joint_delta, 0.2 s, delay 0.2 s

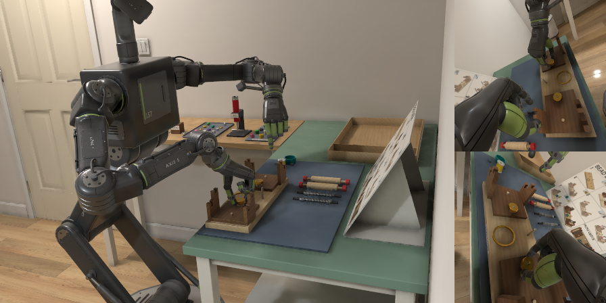R joints 43 48 -56 120 55 -64 11, 418 -107 57, 0 1 -100, 64 77 1, 12, tips 14 27 125, 16 64 126, 7 45 69, -10 42 62, -21 41 56. L joints 80 50 -79 111 92 -59 -11, 445 102 163, 0 0 -100, -35 94 0, 19, tips 15 -23 124, 15 -71 126, 6 -43 74, -10 -40 66, -22 -39 60. Torso joints 405. Base. Camera 927 -1215 608, -41 85 -31, 91 41 -9

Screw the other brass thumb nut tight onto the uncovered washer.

R500500500501500499501507t498495500i502505500m500500499r500500500l500500500 L500500500500500500500499t499500500i501500500m500500500r500500500l500500500
